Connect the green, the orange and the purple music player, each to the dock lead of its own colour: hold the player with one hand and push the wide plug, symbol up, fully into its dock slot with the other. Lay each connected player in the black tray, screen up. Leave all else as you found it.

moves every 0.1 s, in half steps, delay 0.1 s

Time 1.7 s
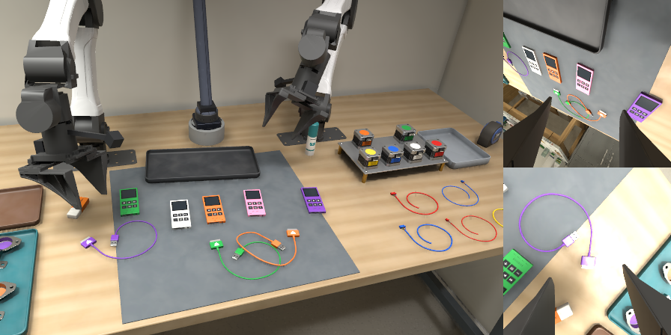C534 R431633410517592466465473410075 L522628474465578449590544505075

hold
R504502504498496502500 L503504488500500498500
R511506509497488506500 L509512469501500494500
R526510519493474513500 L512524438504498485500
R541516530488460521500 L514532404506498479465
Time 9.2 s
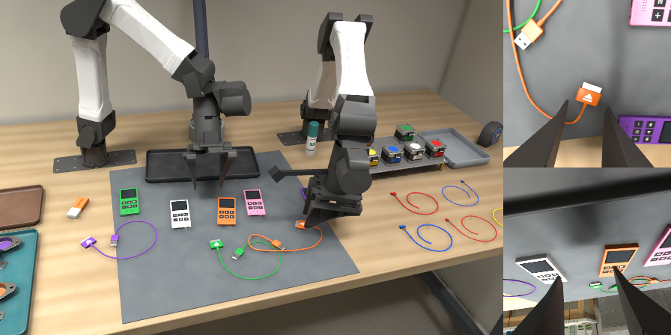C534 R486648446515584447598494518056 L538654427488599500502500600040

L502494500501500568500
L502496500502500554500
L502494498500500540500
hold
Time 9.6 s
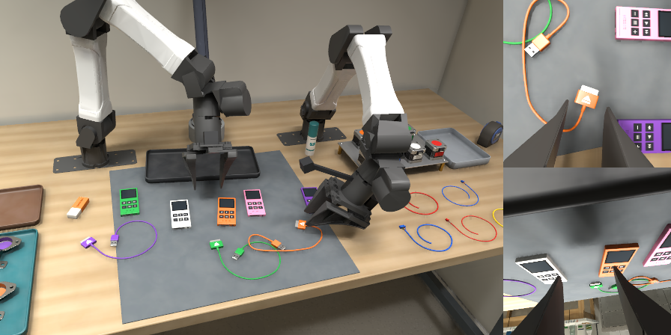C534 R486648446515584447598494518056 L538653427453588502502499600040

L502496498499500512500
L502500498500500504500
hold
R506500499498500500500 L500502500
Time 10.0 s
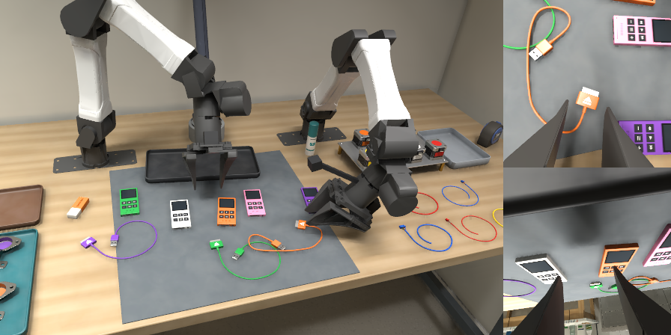C534 R486648446515584447598494518056 L538652427447585501502500600040

R520500496500508500500 L494506503502512500500
R535502490502518500500 L488512505502522498500
R553506488504526498500 L484520504502526498500
R561514489504530498500 L483526506500524498500
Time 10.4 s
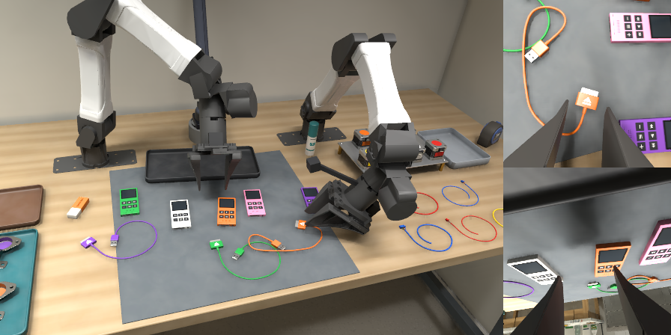C534 R490649445511584447599494512056 L537653427448585506510499600040

R545528491502524498500 L488530505
R525538493 L495528507
R506538497 L498522504
R504528498 L498514504502502500500
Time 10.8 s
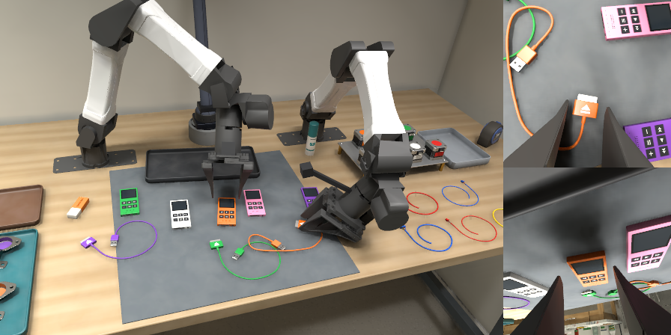C534 R497653444506585447600493499056 L536657427448585509517500599040

R500518500
hold
hold
R498506500500500502476 L498510504502502498478
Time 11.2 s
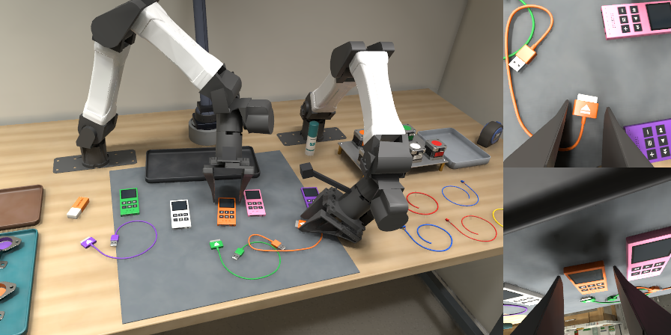C534 R497656444507584447600492499056 L536657428448585509517500598040

hold
hold
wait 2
R498504500500502502491
L498510500500502500490
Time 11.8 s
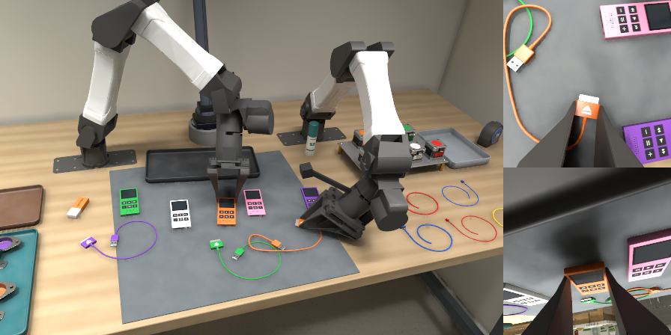C534 R497656444506585447600492499039 L536657428449585510517499598025

hold
R498504498500500502500 L498510500
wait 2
R502490500500500500500
R502476498
R500462496500492498500
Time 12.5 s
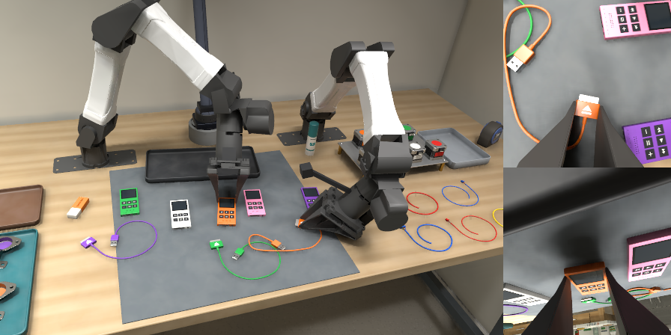C534 R497656443506585447600492499039 L536657428448585510518499598025

R495452494500484498500
R487450489498466496500
R476458484496450496500 L498508500
R466470482496438496500 L498496496
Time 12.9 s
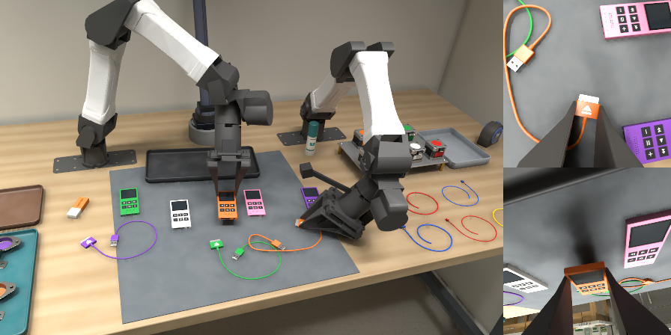C534 R496649443511585448599492508039 L536657428448585510518499598025

R464478482494432499500 L495480494498500498500
R464484482494430499500 L479462492
R466490482494428497500 L457446493496498500500
R466494480494428497500 L426440490494494499500
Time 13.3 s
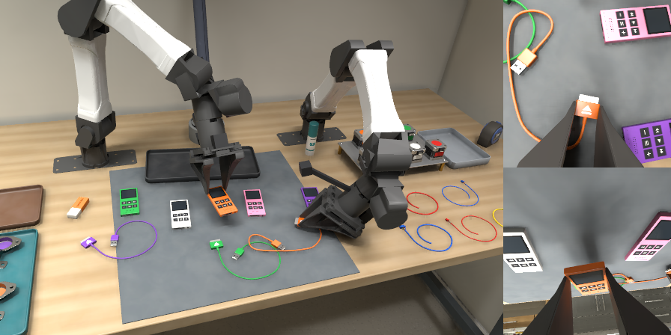C534 R490645440530583454589492545039 L534655428449585510517499598025

R468498481493428495500 L402442486492492499500
R468496483493428495500 L386454488492492497500
R468496483494428497500 L384468490494492497500
R470496481496428496500 L393482495498494498500
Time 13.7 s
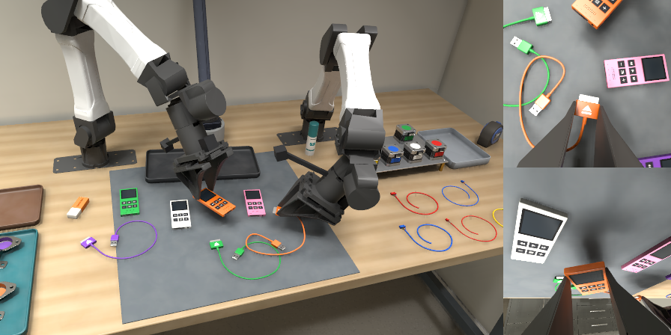C534 R484645437549581469562493578039 L520646425449586504514503599025

R472498481496432496500 L409492500500496502500
R474498485496444496500 L438502505504498502500
R483496488496460496500 L463508508504498502500
R493494491498478498500 L481508506
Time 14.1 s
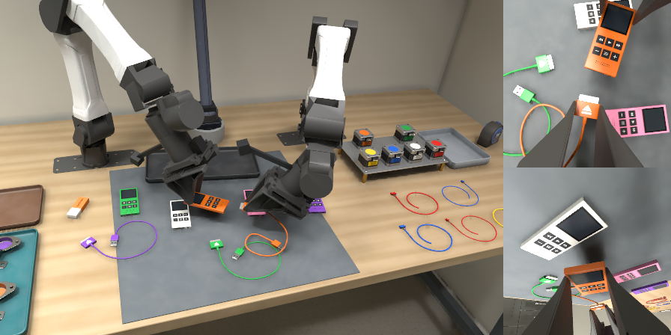C534 R479646434558580488527495596039 L504644425449586503511503599025

R499496494500490498500 L492508503502500502500
hold
hold
L490504503
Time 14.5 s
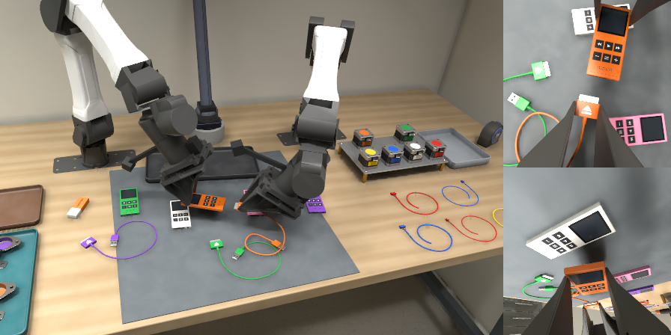C534 R477645433560580494517495598039 L502645426449586504511502599025

L486506503502500502500
L481510508504500504500
L477514511504502504500
L475514511506502503500
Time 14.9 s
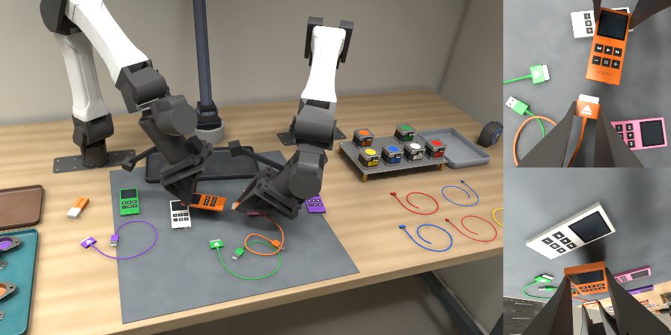C534 R477645433560580494517495598039 L500646426448586504511501599025

L477514509
L481512506
L487510505502500502500
L490510505
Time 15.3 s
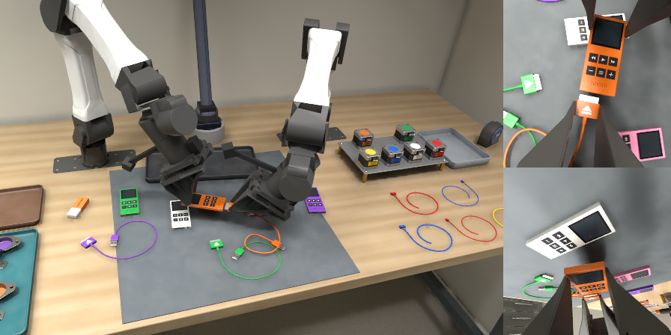C534 R477645433560580494517495598039 L497647427448585506511500599025

hold
L496506502
hold
L496504502
L504498500500500500500
L510494497498500498500
L506494499
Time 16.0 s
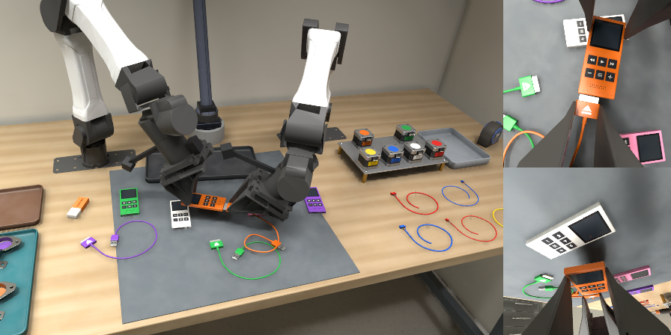C534 R477645433560580494517495598039 L497647428448585506511500599025

hold
L496498498498500502500
L490502501500500502500
L492504501502500504500
L490504503
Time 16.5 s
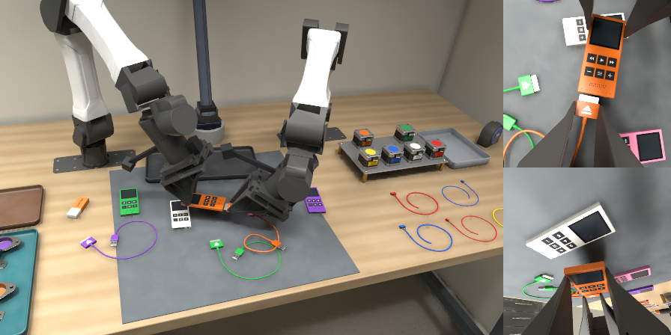C534 R477645433560580494517495598039 L496648428448585506512500599025

hold
L494506503
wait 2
L504498500500500500500
L512492497498500498500
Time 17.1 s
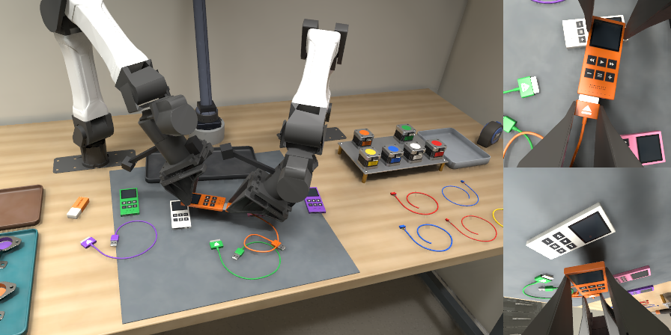C534 R477645434560580494517495598039 L496648428447585507511499599025

L510488497496500498500
L508486495
L500494500498500500500
L490506505502500502500
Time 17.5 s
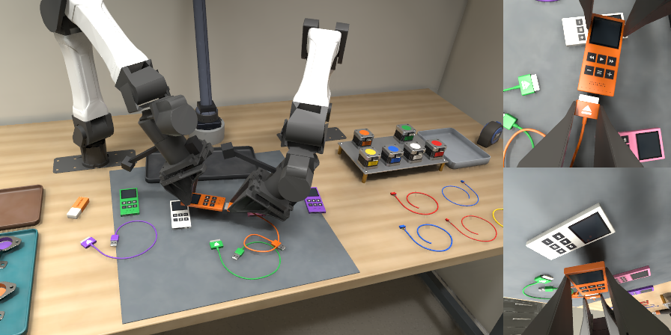C534 R477646434559580494517495598039 L497647428448585506511500599025

L490508505
L490506505502500502500
hold
hold
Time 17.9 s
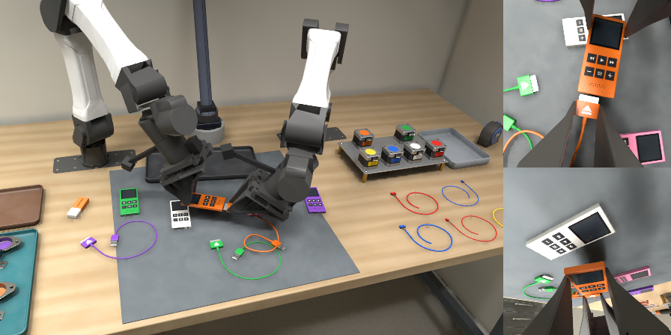C534 R477646434559580494517495598039 L496648428447585507511499599025

hold
L502498500500500500500
L510490497496500498500
L506488499
L502488498
L494498503500500500500
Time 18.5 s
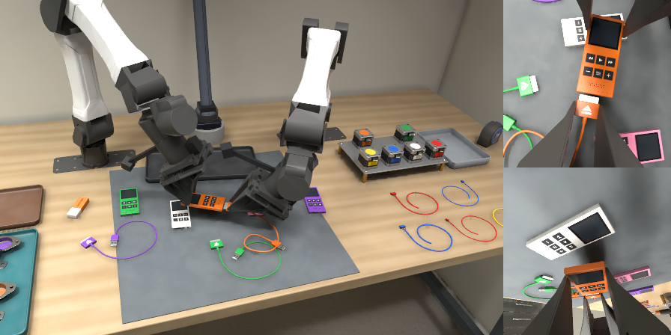C534 R477646434559580494517495598039 L497647428448585506512500599025

L492506503502500502500
L490508505
L488508505502500504500
L490508505
hold
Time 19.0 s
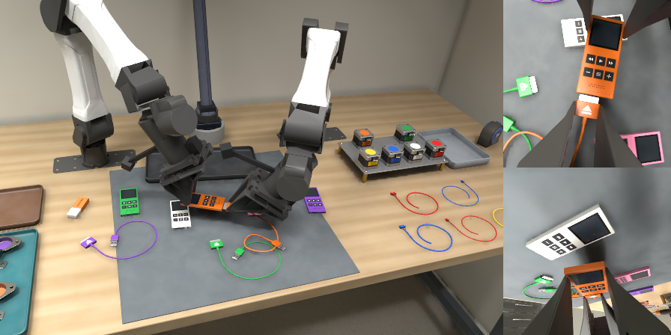C534 R477646434559580494517495598039 L496648429447585507511499599025

hold
R531476487492496485500 L471492509501504508500
R556456478487492473500 L449476515500506516500
R585430467479488458500 L424464524501512524500
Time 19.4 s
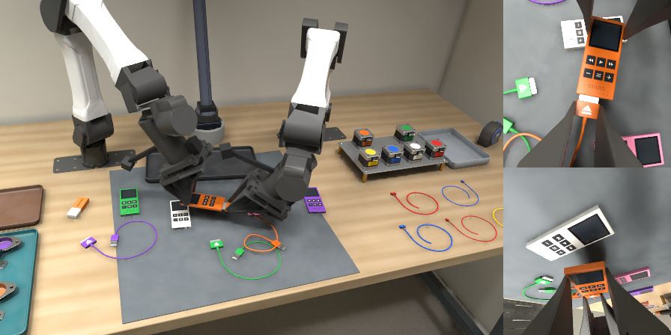C534 R477645434559580494517495598039 L495648429447584506511499599025

R616400457472482441500 L399450533502518534500
R642372453464474427500 L380434543501522544500
R661346449457470416500 L365422553502528552500
R672332449454466408500 L359416557502530556500
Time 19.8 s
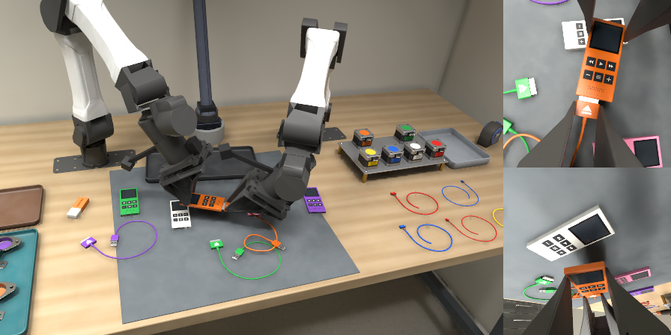C534 R478645433560580494517495598039 L494647429446584507510498599025

R678324449452464407500 L360414559502530558500
R678324449452464407500 L361414559
R672328451454466408500 L367418556502528554500
R648356456461472422500 L386432544503524546500
R619390465469478439500 L411448534502518534500
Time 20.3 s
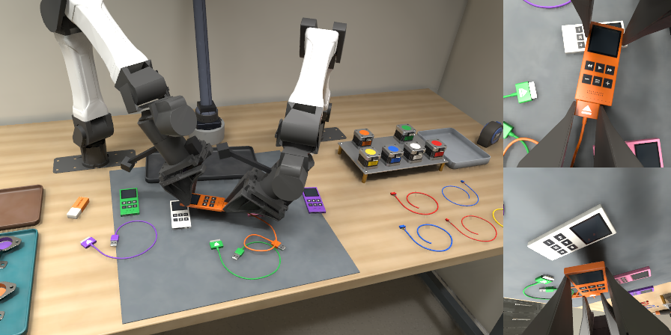C534 R478645433561579493516496599039 L493647429446584506511499599025

R584424475479486456500 L436464523501512524500
R547458489489492475500 L461480512499506512500
R510488501497498492500 L492496501500500500500
R477510511503504508500 L519510494499496490500
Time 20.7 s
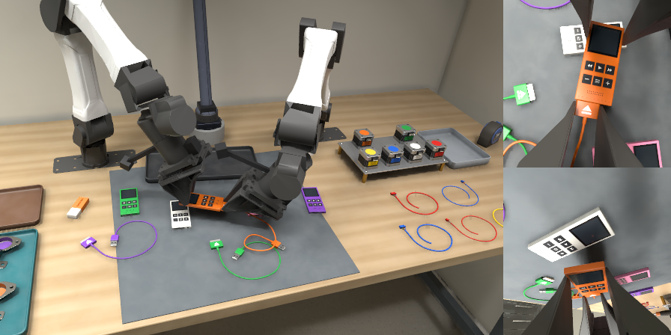C534 R477645434559581494517495598039 L493648429447585507511499599025

R469518513505506513500 L529512489499494486500
R471518513 L529510489
R490506505502502504500 L513502495499498494500
R510494499500498496500 L502494498500500500500
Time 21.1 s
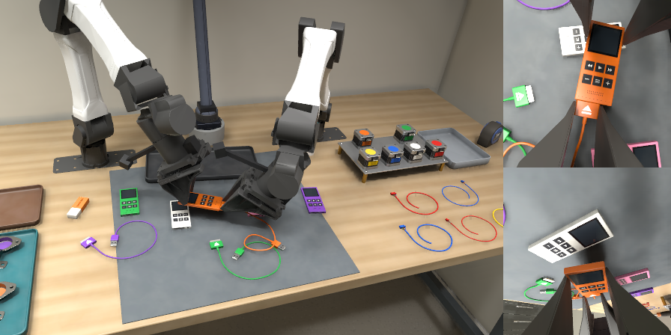C534 R476646435558581494517495598039 L493648429448585506510499599025

R512492497497500494500 L500494498
L500494498498500500500
R510494495498500496500
hold
hold
L502496496498500500515
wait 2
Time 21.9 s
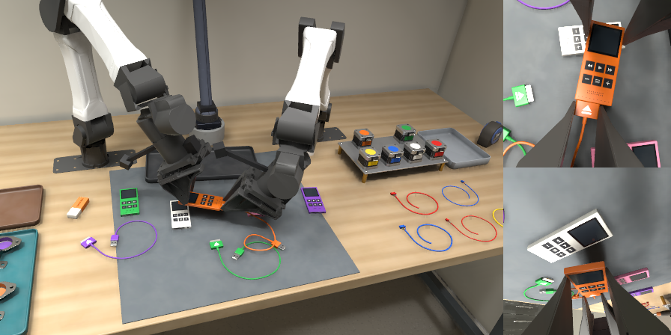C534 R476646435558581494517494598039 L493648429448585507510499599036

hold
R508494495 L502494498
R500494496 L508484495
R491494507498496496500 L513476495496502498500
R484494534498486496500 L515478490489508491500
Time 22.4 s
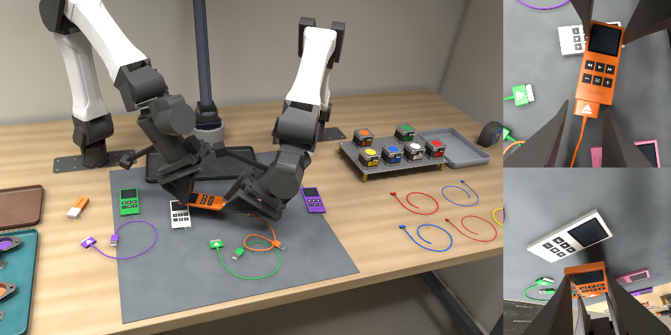C534 R476645435559581494517495598039 L494647429448585507511499599040

R483496566500476496500 L511486487482518486500
R492500597500466498500 L504498479473530477500
R505506622498458498500 L495508474467540471500
R510506636498454498500 L489516473464548466500
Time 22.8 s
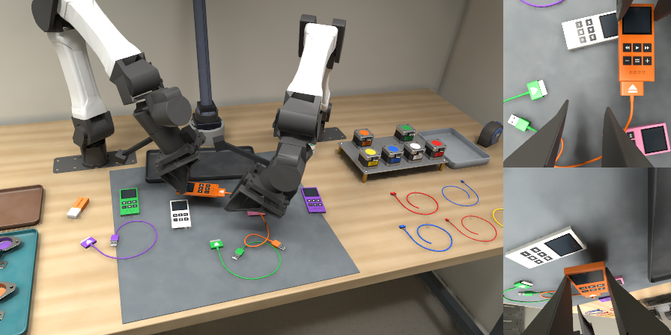C534 R474645446560580502503495600039 L496645426457590502522509597040

R509504640498452498500 L489516473464550462500
R511504640498452498500 L491512469464550460500
R512508635498452496500 L492506465464550460500
R508514614500460498500 L494504462465550459500
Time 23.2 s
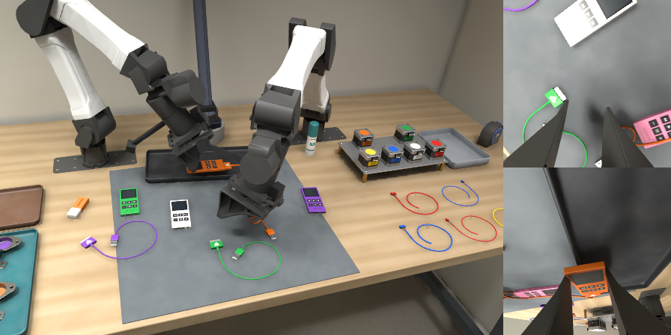C534 R476646470558580518475496597039 L494647421476597490552521583040

R503516584500472500500 L496502460467548459500
R501510550500484500500 L494504458467548457500
R501504524500492500500 L491508457467548457500
L492514459469548455500
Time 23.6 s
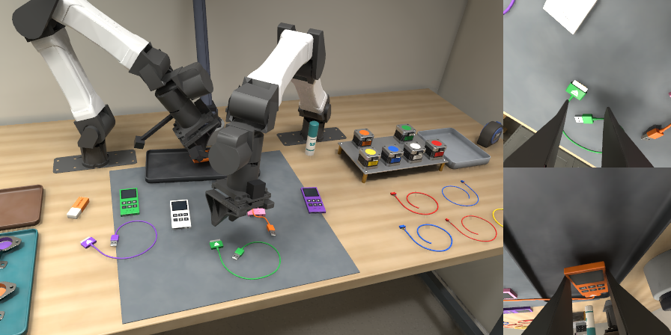C534 R477648483554580526461497592039 L493647414495596474578520559040

R500502504 L492518463473544455500
L493518469478536462500
L493514477483526472500
L496508484
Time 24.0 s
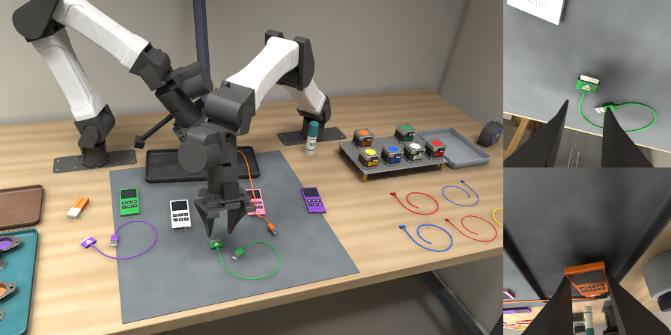C534 R477648484554580527460496592039 L492650408510591459593506536040

L497502490493508493500
L496502496
hold
hold
